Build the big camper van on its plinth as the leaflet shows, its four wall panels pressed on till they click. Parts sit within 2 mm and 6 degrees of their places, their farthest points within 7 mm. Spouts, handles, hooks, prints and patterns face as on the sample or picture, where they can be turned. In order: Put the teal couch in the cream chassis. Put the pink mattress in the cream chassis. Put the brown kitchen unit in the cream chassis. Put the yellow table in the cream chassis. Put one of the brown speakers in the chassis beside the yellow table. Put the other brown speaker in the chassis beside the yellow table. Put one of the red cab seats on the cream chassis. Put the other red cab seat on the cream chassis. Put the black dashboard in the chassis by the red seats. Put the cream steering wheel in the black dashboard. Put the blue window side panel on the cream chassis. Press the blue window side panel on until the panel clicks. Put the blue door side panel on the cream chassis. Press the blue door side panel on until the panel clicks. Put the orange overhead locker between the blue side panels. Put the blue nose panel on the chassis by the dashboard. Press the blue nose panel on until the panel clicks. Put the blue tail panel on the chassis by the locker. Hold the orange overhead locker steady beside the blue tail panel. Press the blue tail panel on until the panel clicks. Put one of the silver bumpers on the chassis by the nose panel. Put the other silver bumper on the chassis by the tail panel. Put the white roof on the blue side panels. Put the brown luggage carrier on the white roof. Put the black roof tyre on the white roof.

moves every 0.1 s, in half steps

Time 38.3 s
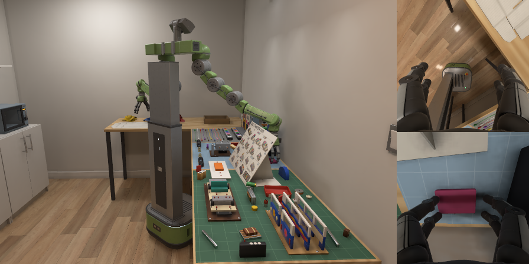C513 R624647671501600497496503600082t519449647i518546647m482546647r482448646e564553708 L370601869501600500568500573126t518574647i518426647m482426647r482574647e424563821

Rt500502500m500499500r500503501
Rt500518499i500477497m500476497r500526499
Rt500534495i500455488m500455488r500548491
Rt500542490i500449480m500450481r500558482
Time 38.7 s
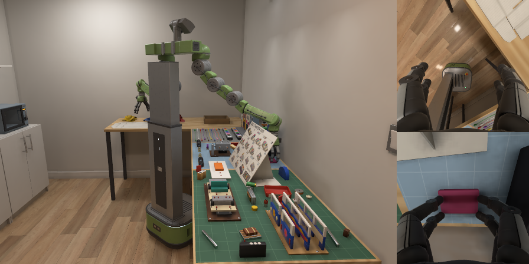C513 R624647671501600498496502600060t518457647i518533645m482533645r482454646e564553708 L370602869501600500568500573126t518574647i518426647m482426647r482574647e424563821

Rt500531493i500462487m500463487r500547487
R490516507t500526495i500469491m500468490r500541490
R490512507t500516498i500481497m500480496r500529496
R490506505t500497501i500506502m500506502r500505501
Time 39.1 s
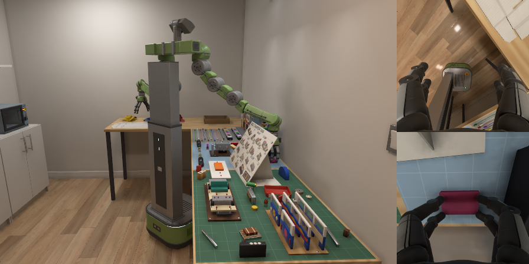C513 R624647671501600499496501600060t518458646i518534646m482534646r482455646e564552708 L370601869501600500568500573126t518574647i518426647m482426647r482574647e424563821

R490500501t500484500i500524501m500524501r500487500
R490496497504502504500t500480500i500528500m500528500r500483500
R489494489t500480498i500525498m500525498r500480499
R489492483504500502500t500490499i500509499m500509499r500485499
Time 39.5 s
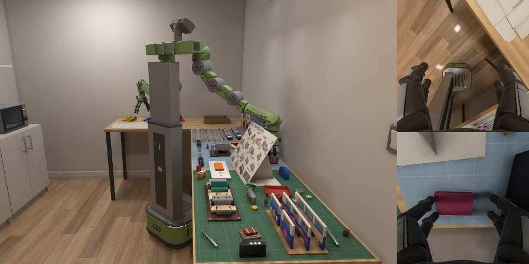C513 R622646670499600501497499600108t518437646i518561646m482561647r482439647e563552707 L370601869500600500568500573126t518574647i518426647m482426647r482574647e424563821

R491494487t500499500i500501500r500494499
R494494494t500503501m500498500r500502500
R498496500
Rt500502500i500499500r500504500
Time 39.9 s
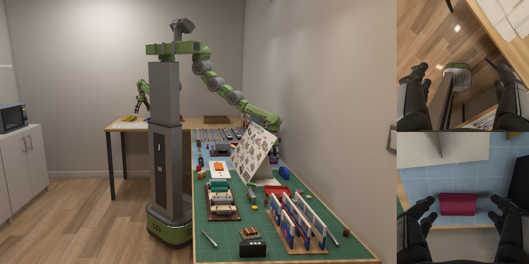C513 R622645668499600502496498600106t518439647i518561647m482560647r482438646e563551706 L370601869500600500568500573126t518574647i518426647m482426647r482574647e424563821

hold
hold
hold
R498510494500506500500
R498514492500508500500e533450476
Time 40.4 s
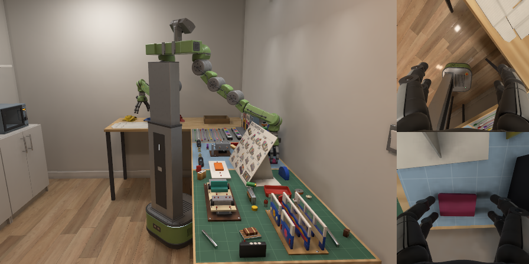C513 R622646668499600502498498600104t518440646i518560647m482560646r482440646e565549705 L370601869500600500568500573126t518574647i518426647m482426647r482574647e424563821

Re523460483
hold
hold
hold
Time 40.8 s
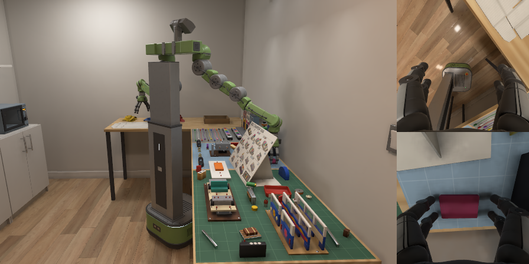C513 R622647667499600502500498600104t518440646i518560647m482560646r482440646e567544702 L370601869500600500568500573126t518574647i518426647m482426647r482574647e424563821

hold
hold
Re506492498
R498498502e510484495
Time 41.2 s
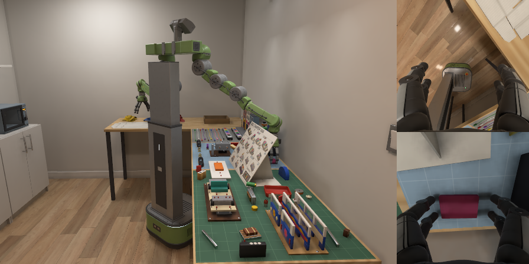C513 R622647667499600502500498600104t518440646i518560647m482560646r482440646e568544702 L370601869500600500568500573126t518574647i518426647m482426647r482574647e424563821

Re506490498
hold
hold
hold
R498498498t500504500i500495500m500494500r500507500e490522507
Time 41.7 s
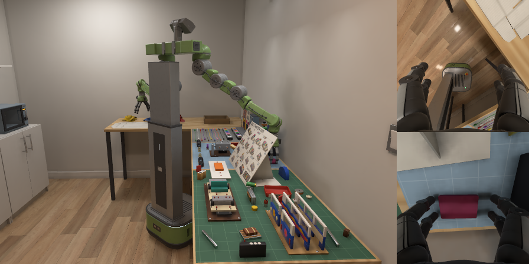C513 R621647668499600502500498600104t518440646i518560647m482560646r482440646e568542702 L370601869500600500568500573126t518574647i518426647m482426647r482574647e424563821

Rt500510500i500489500m500488500r500512500e485530509
Rt500510500i500488500m500487500r500513500
Rt500508500i500490500m500495500r500506500
R496498500t500505500i500495500m500496500r500505500
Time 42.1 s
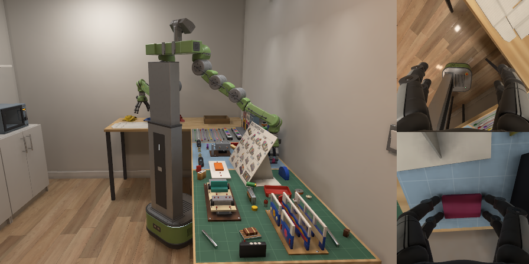C513 R621647667499600502500498600082t518450646i518548647m482548646r482452646e566546703 L370601869500600500568500573126t518574647i518426647m482426647r482574647e424563821

Rt500500501i500499500m500498500r500502500
Rt500505501i500484499m500482499r500518499
Rt500499500i500499500m500498500r500501500
Rt500502499i500496500m500496500r500505500
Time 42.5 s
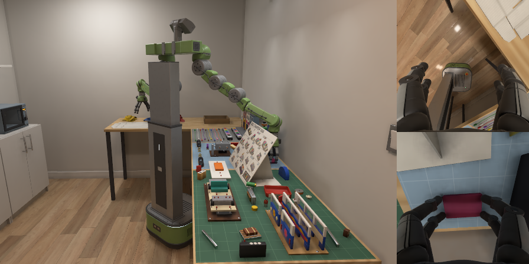C513 R622647667499600502500498600071t518454647i518541646m482541646r482458646e566546703 L370601869500600500568500573126t518574647i518426647m482426647r482574647e424563821

R498494502t500504500i500494500m500494500r500508500e494516504
R500478500t500502500i500504500m500504501r500497501e479538515
R500450498m500506500r500494500e469548522
R498416498m500506500r500494500
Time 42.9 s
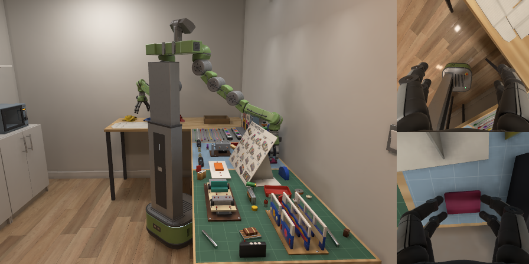C513 R622642667499600502500498600071t518455647i518543647m482543647r482457647e562553706 L371601869500600500568500573126t518574647i518426647m482426647r482574647e424563821

R498394500
R498386500i500501500
R500384498
R500384498
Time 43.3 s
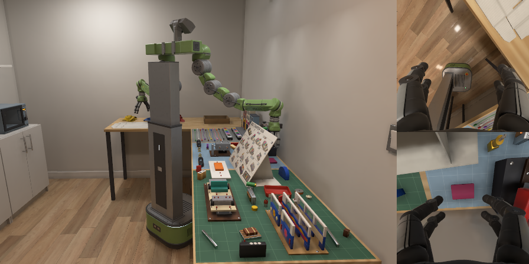C513 R622618667500600502500498600074t518455647i518545647m482546647r482455647e558554708 L370601869500600500568500573126t518574647i518426647m482426647r482574647e424563821

R502386498
R502384496
R500382496
R500382498
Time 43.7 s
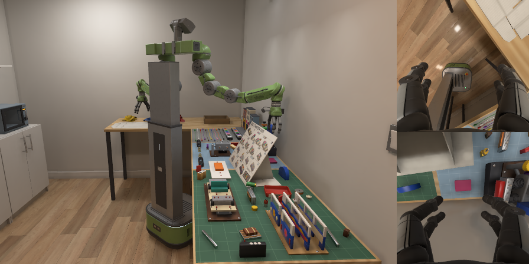C513 R622594666500600502500498600074t518455647i518545647m482546647r482455647e560546707 L370601869500600500568500573126t518574647i518426647m482426647r482574647e424563821

R500390498
R500402498
R498426498
R500450500
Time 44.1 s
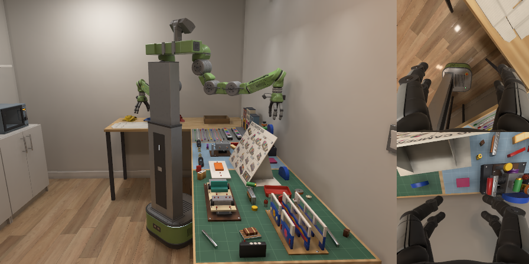C513 R622574666500600502500498600074t518455647i518545647m482546647r482455647e562534705 L370601869500600500568500573126t518574647i518426647m482426647r482574647e424563821

R498474500
R498490500
hold
hold
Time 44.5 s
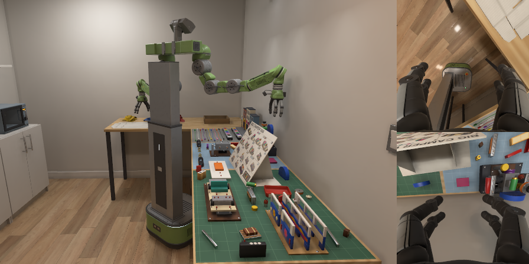C513 R623571665499600502500498600074t518455647i518545647m482546647r482455647e562531705 L370601869500600500568500573126t518574647i518426647m482426647r482574647e424563821

Re498478502
Re498478502
Re496484502 Le500502500
hold
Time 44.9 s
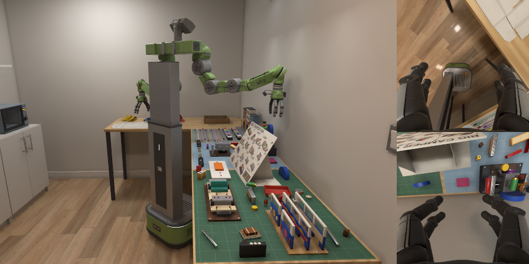C513 R623571665499600502500498600074t518455647i518545647m482546647r482455647e562530705 L370601869500600500568500573126t518574647i518426647m482426647r482574647e424564821

hold
hold
B500499497
B498497490
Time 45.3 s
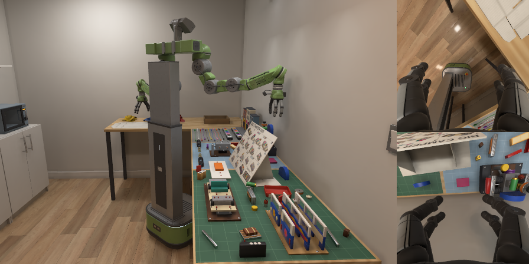C513 R622571665499600502500498600074t518455647i518545647m482546647r482455647e562529705 L371601869500600500568500573126t518574647i518426647m482426647r482574647e424564821

B496493478
B494489467
B492485456
B489482447
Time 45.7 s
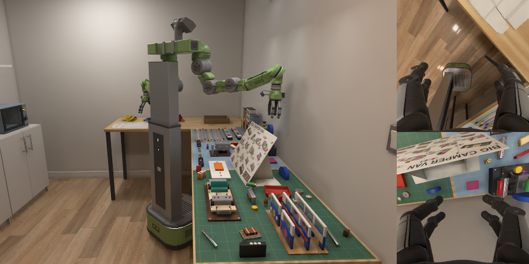C513 R614571646499600502509498600074t518455647i518545647m482546647r482455647e557529691 L382602873500600499575500566126t518574647i518426647m482426647r482574647e431564819

B487480438
B486478432
B486476426
B485475423
